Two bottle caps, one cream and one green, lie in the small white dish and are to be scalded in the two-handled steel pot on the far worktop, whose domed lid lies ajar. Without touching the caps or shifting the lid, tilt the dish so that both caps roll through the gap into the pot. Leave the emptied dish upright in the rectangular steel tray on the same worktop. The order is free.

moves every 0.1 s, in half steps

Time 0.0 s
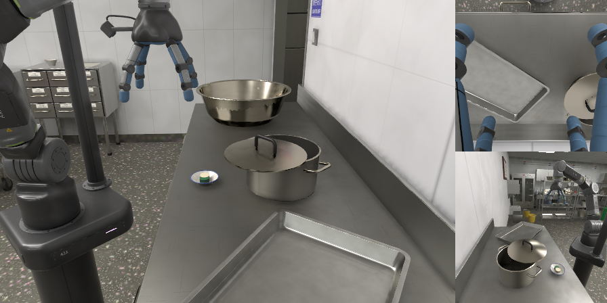C523 R468535419500600500570500571150t500414647i586500647m500586647r414500647e386511408

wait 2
R499498503
R498494505499498498500
R498490510498498496500
R497486512496496495500
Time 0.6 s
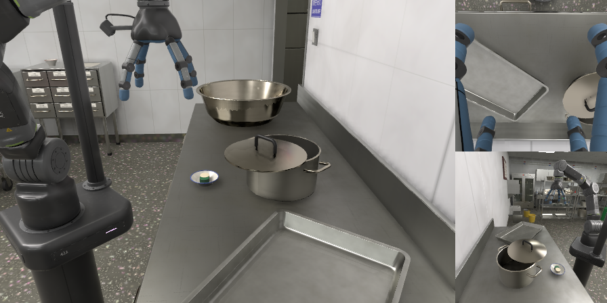C523 R468534420501600500569500572150t500414647i586500647m500586647r414500647e385510408

R494484518495496493500e487492516
R495480524492494492500e483490522
R493476529492492491500e480488526
R493474535491490489500e481488527
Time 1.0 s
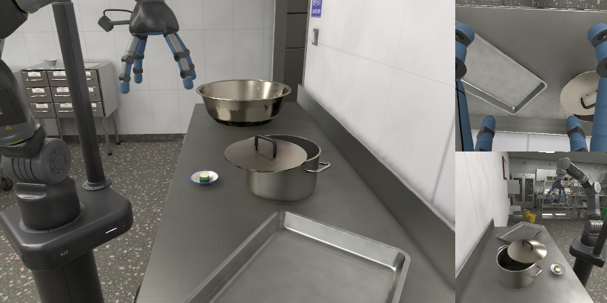C523 R467531423506600496567499574150t500414647i586500647m500586647r414500647e383509411

R491472541491490489500e480488530
R492472547489488489500e480488535
R494474552486486488500e481488538
R494476559485486489500e483486542
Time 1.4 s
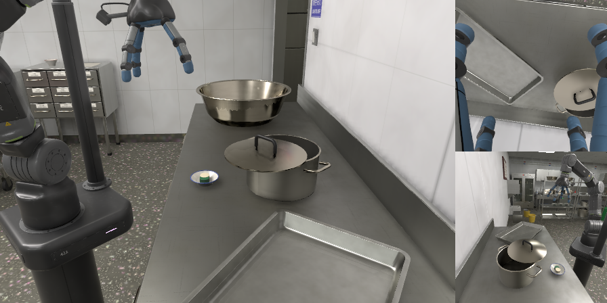C523 R466526430512599490562500579150t500414647i586500647m500586647r414500647e380507416

R495480565483484490500e485486546
R497484569483484490500e486488549
R499490574482482493500e488488553
R503496579482480493500e493488555
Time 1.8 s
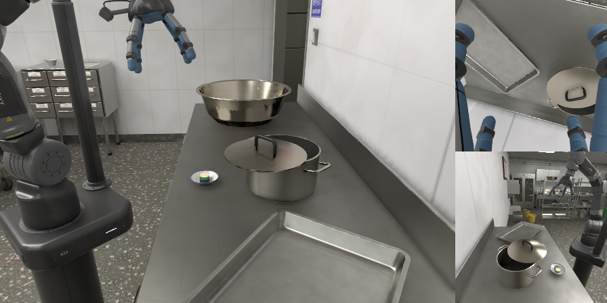C523 R466524441519597482555505583150t500414647i586500647m500586647r414500647e378505423

R507504584481478495500e497490555
R511512587480476498500e503490558
R511522589480476500500e507492558
R516530589481476501500e512494558
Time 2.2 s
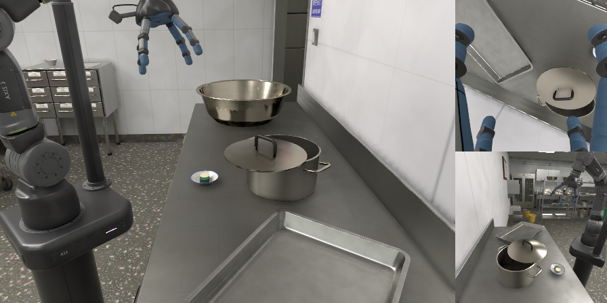C523 R467525454523594474544513589150t500414647i586500647m500586647r414500647e378504432

R518540588482476503500e517496556
R521550586482474508500e523498553
R522560584482474510500e527498549
R524566581486472513500e532500545
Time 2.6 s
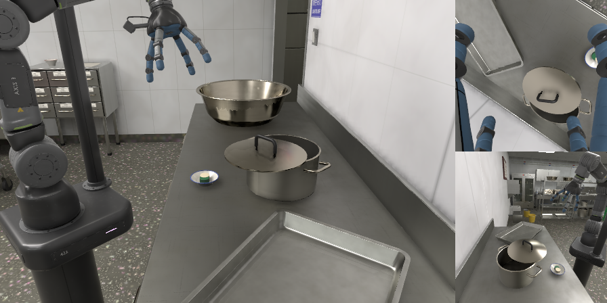C523 R470533467523592468531524592150t500414647i586500647m500586647r414500647e381503441

R522572578488472514500
R522578573489472515500
R521582569492472517500
R519584566494472518500
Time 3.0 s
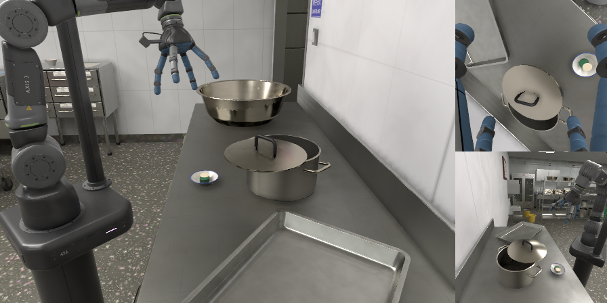C523 R474545479521592466515532594150t500414647i586500647m500586647r414500647e387503447

R515582561497474519500e549508518
R512580558501474519500e550508511
R509580553504474520500e553508502
R507582553508472523500e557510496
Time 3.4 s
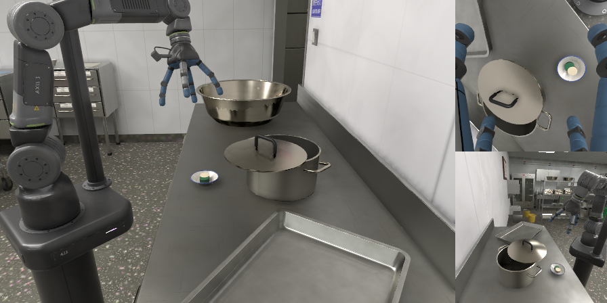C523 R475557487516593468499533595150t500414647i586500647m500586647r414500647e393504450

R504576550509474522500e554510490
R500564546512476519500e547510487
R497554540513478516500e543510484
R496546536515478515500e539510479
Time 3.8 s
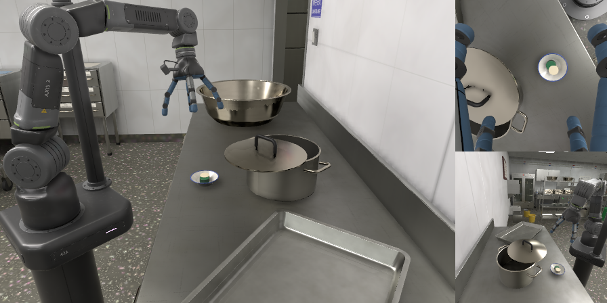C523 R475567495510596475483526595150t500414647i586500647m500586647r414500647e402506448

R495538535515480515500e536510478
R494532531516482513500e533510475
R493524529515484511500e528510475
R491518525517484510500e525508472
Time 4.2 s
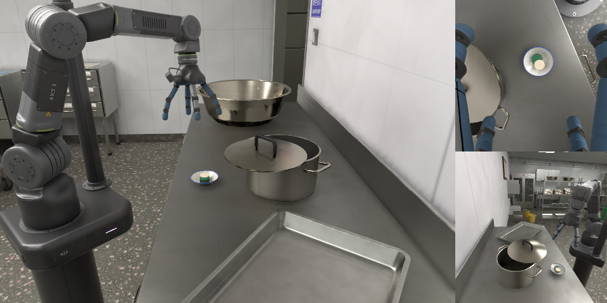C523 R474572500505599484472517595150t500414647i586500647m500586647r414500647e407508444

R492512523517486508500e523508473
R492506521517486508500e519508473
R493504518516488506500e517508473
R494500516513490505500e514506477
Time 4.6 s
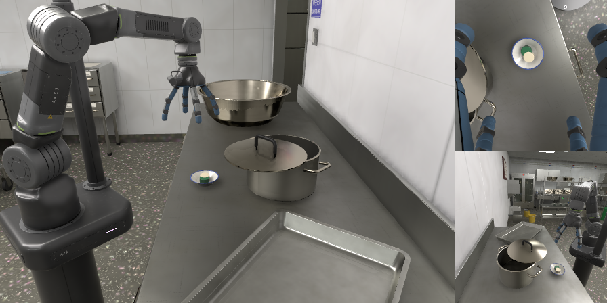C523 R473574503502600493465508593150t500414647i586500647m500586647r414500647e410509440

R495498513512492503500e512506477
R494496511510492502500e509506481
R495496509510494502500e508504483
R497498508e505504487
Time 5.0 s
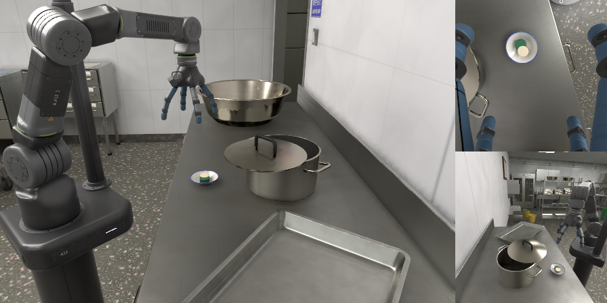C523 R472573505500600498461502592150t500414647i586500647m500586647r414500647e412510437

R498498505505496502500e504502490
hold
hold
hold
R504508500t500501500i499500500m500499500r501500500
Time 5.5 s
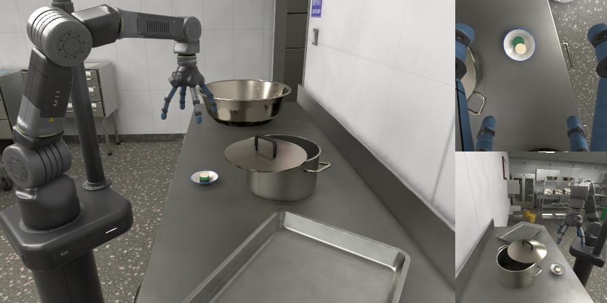C523 R471573506500600500460500592150t500414647i586500647m500586647r414500647e413510436

R508518499500498500500t500505502i492500503m500492503r508500503e519510488
R513538499500494500500t500502500i498500500m500498500r502500500e540522477
R515560500500490500500t500506499i495500499m500495499r505500499e561536463
R520586500500486500500t500508500i495500500m500495500r505500500e577550456
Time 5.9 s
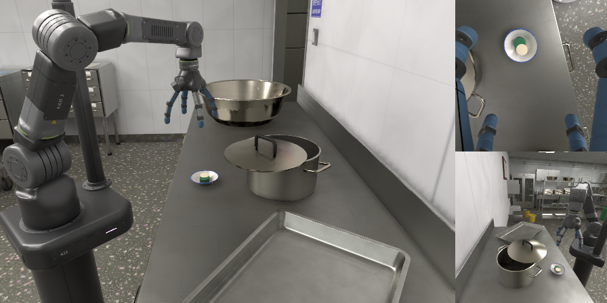C523 R473578506500600500458500591146t500419647i581500648m500581648r419500648e418513433

R520606500500484500500t500511503i483500504m500483504r517500504e578552463
R522622501502480499500t500498499i500500499m500500499r500500499e570550475
R522630501502480499500t500501499i498500498m500498498r502500498e559546486
R526632500500478500500t500506498i497500497m500497497r503500497e556546494
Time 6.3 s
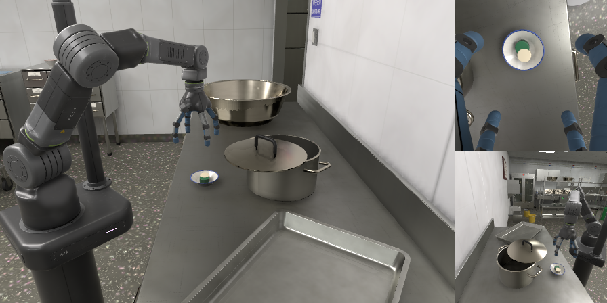C523 R477595506500600500449500586134t500424647i573500648m500573648r427500648e429521429

R526628500500480500500t500507501i491500501m500491501r509500501e554546499
R522614501500482500500t500520501i472500501m500472501r528500501e548544501
R517598499500484500500t500501499i499500499m500499499r501500499
R511574500499488498500t500504499i493500499m500493499r507500499
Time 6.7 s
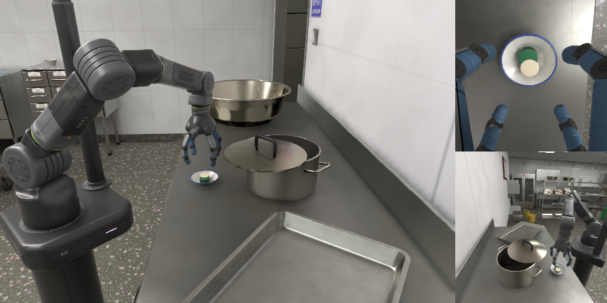C523 R480614506499600500441500580100t500439648i556500648m500556648r444500648e437528429

R506550500499492498500t500493498i512500498m500512498r488500498
R503528501t500496499
R502512499
hold
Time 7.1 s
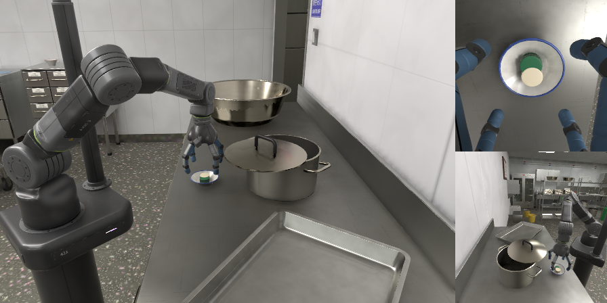C523 R481620506500600499438500578118t500433646i566500647m500566647r434500647e439530429

Ri502500500m500502500r498500500
hold
hold
R500508500
R500518500t500504500i497500500m500497500r503500500
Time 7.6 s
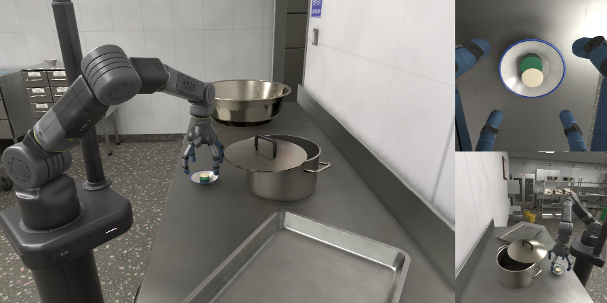C523 R481621506500600500438500578120t500432646i568500647m500568647r432500647e439530429

R500536500i496500500m500496500r504500500
R500552500t500506501i493500501m500493501r507500501
R500560500t500503500i496500500m500496500r504500500
R500560500i496500500m500496500r504500500
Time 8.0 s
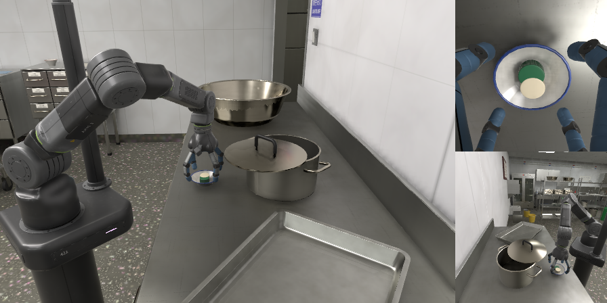C523 R481628506500600499438500578108t500438647i562500647m500562647r438500647e442532430

R500550500t500501500i497500500m500497500r503500500
R500538500t500502500i498500500m500498500r502500500
Rt500501500i496500500m500496500r504500500
R500510500t500504501i492500500m500492500r508500500
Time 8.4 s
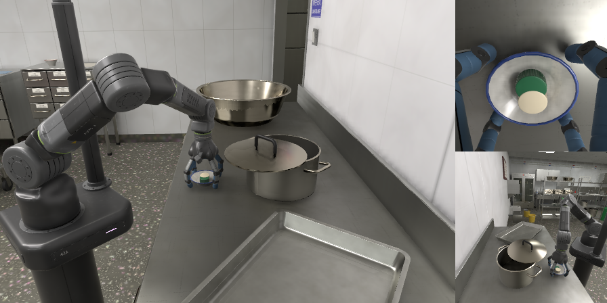C523 R481634506500600500438500578103t500440646i558500647m500558647r442500647e444534431

Rt500500501i499500500m500499500r501500500
Rt500501500i499500500m500499500r501500500
Rt500506500i495500500m500495500r505500500
Rt500511500i488500500m500488500r512500500
Rt500511500i488500500m500488500r512500500
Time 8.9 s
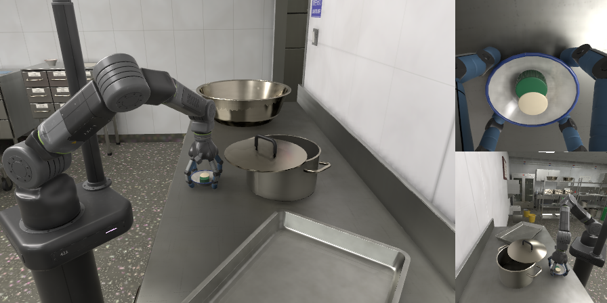C523 R481634506500600500438500578089t500447647i551500647m500551647r449500647e444535431

Rt500512500i488500500m500488500r512500500
Rt500498500i488500500m500502500r512500500
Rt500501499i498500499m500497499r502500499
Rt500506498i496500498m500491498r504500498
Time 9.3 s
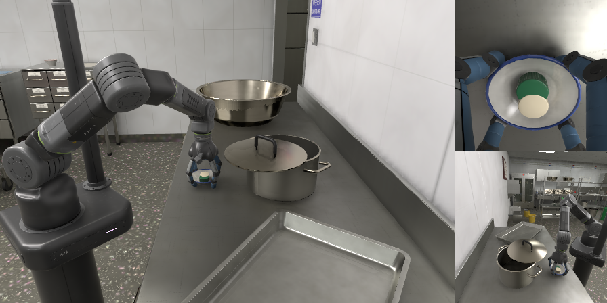C523 R481634506500600500438500578081t500450647i541500647m500548647r459500647e444535431

Ri495500498r505500498
Rm500493499
hold
hold
R500492500
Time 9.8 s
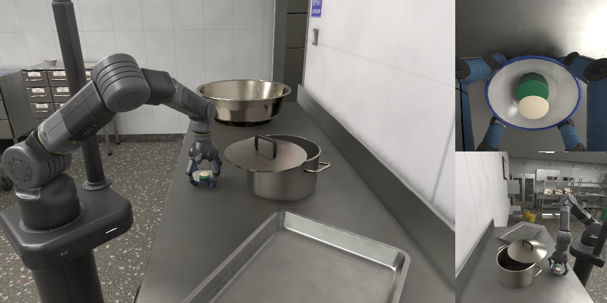C523 R481634506500600500438500578075t500453646i540500646m500545646r460500646e444535431

R500482500500498500500
R498462501500494500500
R497442503500486500500
R493416509500474500500e480480489
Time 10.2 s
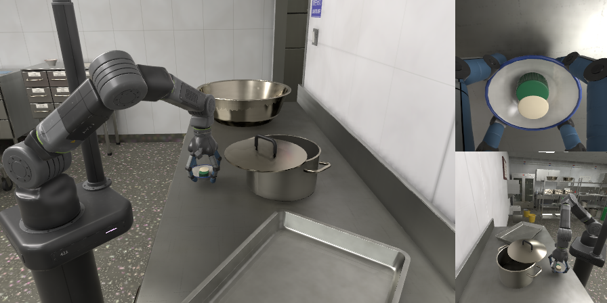C523 R481628506500600500435500576075t500453646i540500646m500545646r460500646e442533430

R493394514500464500500e478478490
R498376520500456500500e481480495
R505368526497452499500e486484508
R523370529493450499500
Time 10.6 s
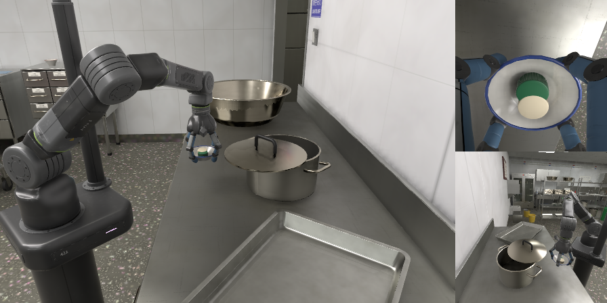C523 R481610509501600499419501559075t500453646i540500646m500545646r460500646e439530430

R543376530488450497500
R565390525482450494500
R582404520479452492500
R599422513478452490500
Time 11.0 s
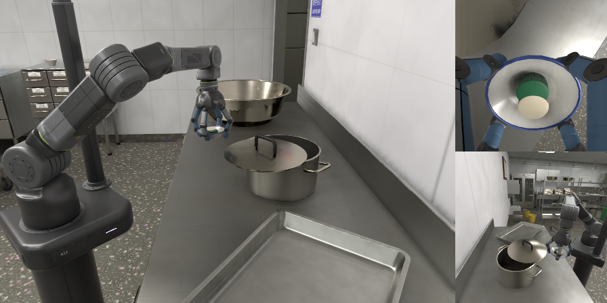C523 R491593513505599491407508535075t500453646i540500646m500545646r460500646e441530438

R607436507477454488500
R614448502479454485500
R616458497478454483500
R619466493479454481500
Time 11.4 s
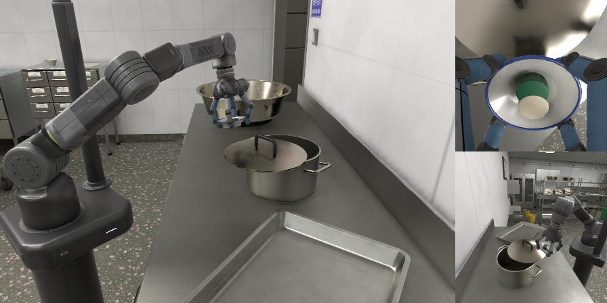C523 R509584513516597482402517509075t500453646i540500646m500545646r460500646e444535450

R622474490479452481500r504502500
R623482487481452480500
R626490484482452479500
R625498482484454477500
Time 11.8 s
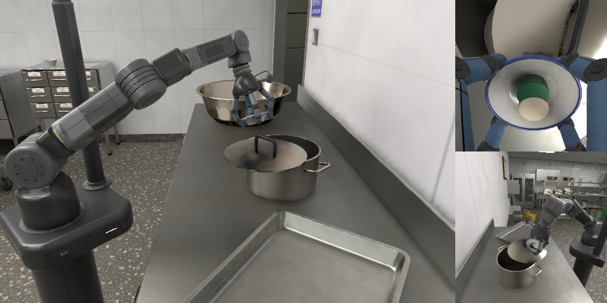C523 R528581511530593479405527482075t500453646i540500646m501545646r460500646e447541459

R626504479485454476500
R622512481488454477500
R616518481491456480500
R600520486493460483500
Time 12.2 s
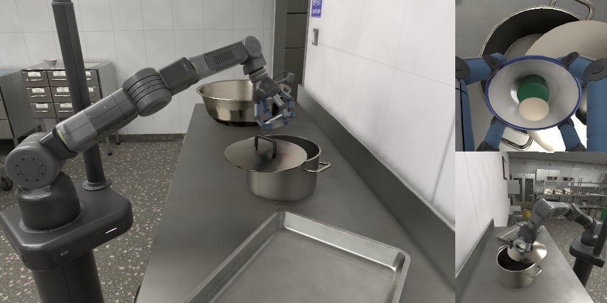C523 R547583508545587482416535458075t500453646i540500646m501545646r460500646e450547462

R585520490496468484500m499493499r503500499
R562516493497476488500
R542512495499484492500
R523508499
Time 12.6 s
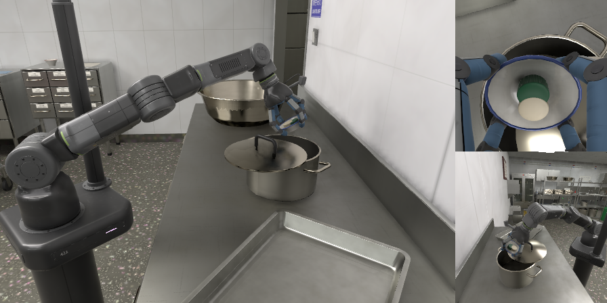C523 R557586507552584487424539447075t500453646i539500646m500544646r460500646e452551463

hold
hold
R502500499
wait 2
R506498504498500494500
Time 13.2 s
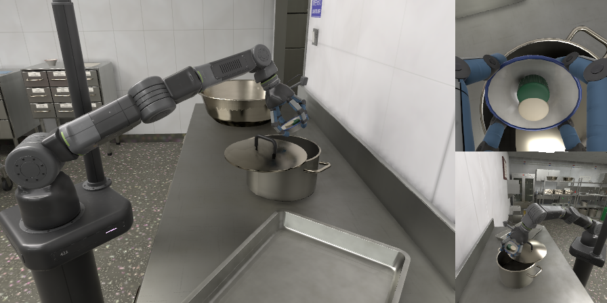C523 R558586507553584488425539446075t500453646i539500646m500544646r460500646e452552463

R515496509497500488500
R531496522492500477500
R546498533490500467500
R561504546488500457500
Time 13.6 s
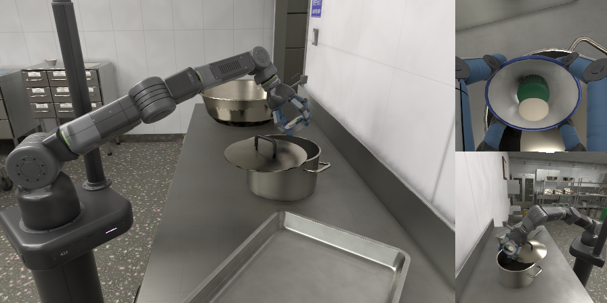C523 R562585510560578485429544445075t500453646i539500646m500544646r460500646e452553466

R567508550489500453500
R550510542487500453500
R527510528488500457500
R506508515489500459500
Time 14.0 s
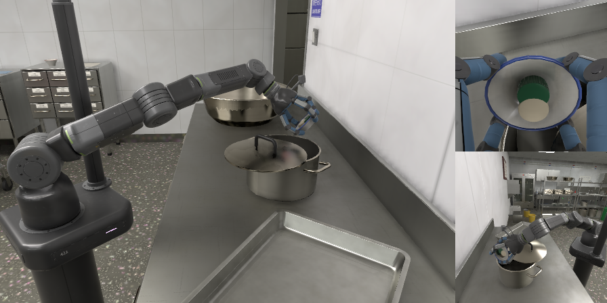C523 R571586516577560480441557442075t500453646i539500646m500544646r460500646e451558471

R492508508488498457500
R483508507489498453500
R480502504488498451500
R480498504489500455500
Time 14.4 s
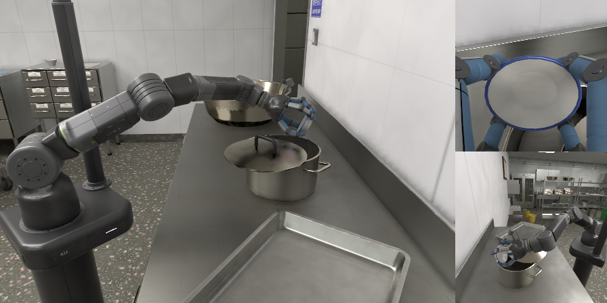C523 R570586517590539478456565438075t500453646i539500646m500544646r460500646e450550466

R484496503491500465500
R489496505494500474500
R493498503
hold
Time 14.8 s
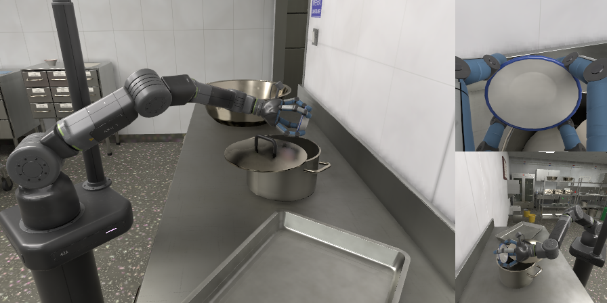C523 R568585518595522477468569435075t500453646i539500646m500544646r460500646e449548467

hold
Ri497499500m501494500
hold
hold
R496496491501500502500
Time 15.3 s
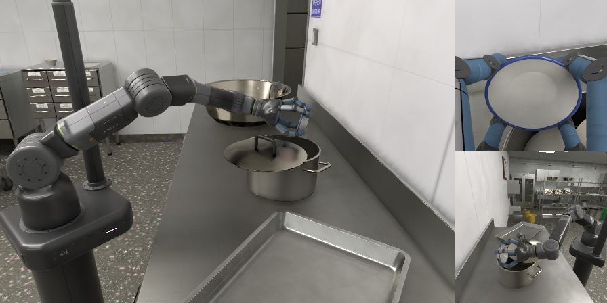C523 R567585518595521477468569435075t500453646i540500646m501545646r460500646e449548467

R491492480500500506500
R488484455504500514500
R488480431504500520500
R493478396508500529500
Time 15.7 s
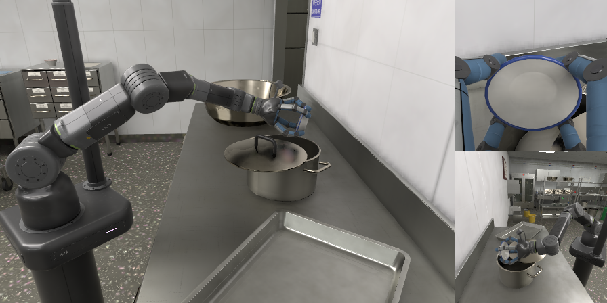C523 R566584512594527477465568436075t500453646i540500646m501545646r460500646e448543462

R499480374509500535500
R500484357510500539500
R499492353511500541500
R493498349512500543500
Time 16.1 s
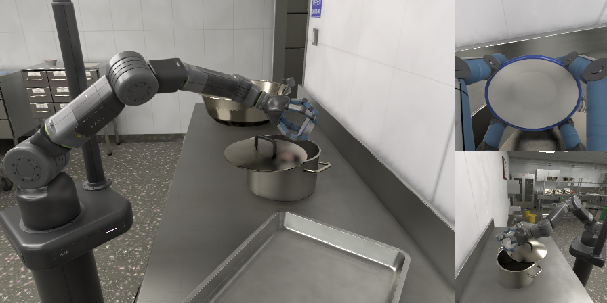C523 R566582492586545478452563439075t500453646i540500646m501545646r460500646e444534446

R489506351512500543500
R484512350512500543500i497501499m499493499r503500500e481488399
R479518353512500543500
R474524352512500543500
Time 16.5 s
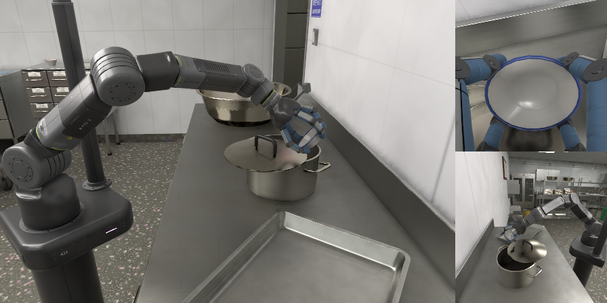C523 R563584469574565481438554443075t500453646i539500646m500545646r460500646e441531431

R469528355512500543500
R465536356512500543500
R464540359512500543500
R462546360512500543500
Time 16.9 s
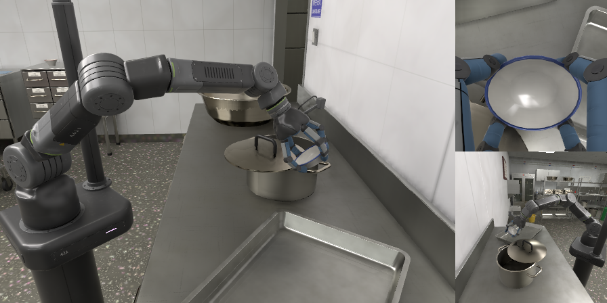C523 R558589446557581486427542446075t500453646i539500646m500544646r460500646e439533418

R461550362512500543500
R462556364512500543500
R464564368512500543500
R467572371512500543500
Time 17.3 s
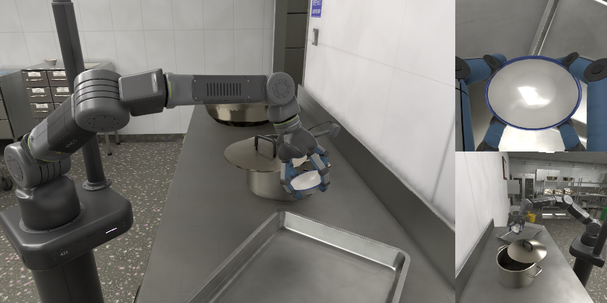C523 R552598425537593491419527448075t500453646i539500646m500544646r460499646e440540408

R469582376510500544500
R474592383510500544500i498499500m501493499r503501500
R481600393509500542500
R486604415509500535500
